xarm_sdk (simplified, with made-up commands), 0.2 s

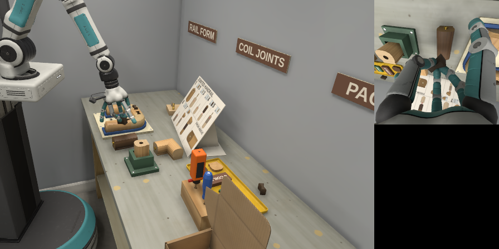R 487 -29 940, 24 -5 -97, 44 89 6, 10, tips 0 -13 146, 92 -30 144, 7 11 146, -6 11 145, -93 -31 144. Base. Camera 706 -1211 1520, 6 89 -45, 100 -3 7
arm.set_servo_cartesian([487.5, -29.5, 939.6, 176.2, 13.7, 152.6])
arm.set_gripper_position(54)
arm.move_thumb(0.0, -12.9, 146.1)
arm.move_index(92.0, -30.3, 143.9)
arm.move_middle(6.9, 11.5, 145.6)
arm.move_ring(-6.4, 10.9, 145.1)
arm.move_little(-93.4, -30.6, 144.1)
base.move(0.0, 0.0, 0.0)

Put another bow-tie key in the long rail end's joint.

arm.set_servo_cartesian([489.5, 36.8, 953.8, 177.4, 13.7, 169.9])
arm.set_gripper_position(2)
arm.move_thumb(0.0, 2.2, 137.0)
arm.move_index(90.6, -29.7, 144.2)
arm.move_middle(2.8, -1.4, 138.5)
arm.move_ring(-3.4, 1.0, 140.0)
arm.move_little(-99.5, -32.6, 140.2)
base.move(0.0, -0.2, 0.0)
